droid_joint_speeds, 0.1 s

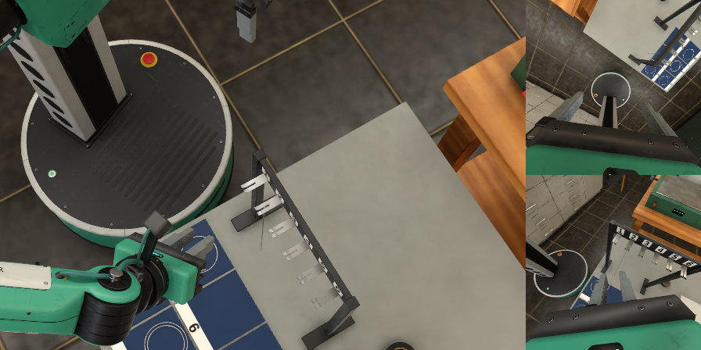R joints -30 123 20 114 -20 47 -100, 508 -263 1157, 5 70 -72, 95 18 24, 22. L joints 121 25 -84 109 -57 98 -92, 423 36 1311, 0 0 -100, 0 -100 0, 110. Torso joints 706. Camera 705 -417 2188, -16 27 -95, 81 58 2

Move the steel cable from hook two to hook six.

[-0.16, -0.10, -0.04, 0.25, 0.28, -0.77, 0.42, 0.80, 0.00, 0.00, 0.00, 0.00, 0.00, 0.00, 0.00, 0.00, 0.000]
